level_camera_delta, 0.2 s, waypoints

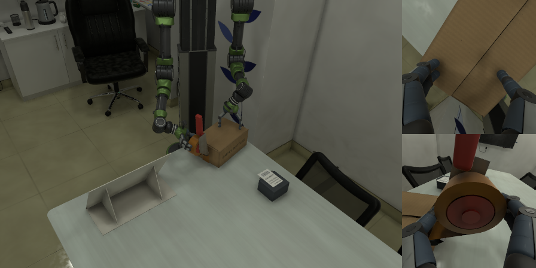R 3 1205 1425, 73 15 -67, -63 -26 -74, 98, tips 0 -57 145, 12 59 147, -12 59 147. L 201 1238 1641, 0 96 -26, -99 4 14, 106, tips 0 62 145, 12 -61 146, -12 -62 146. Base. Camera 2131, 1 62 78, 100 -2 0

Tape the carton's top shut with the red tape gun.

R501499501500500500485t500537497i500467499m500468499 L500506501500501500497t500500500i500500500m500506502 B500500500
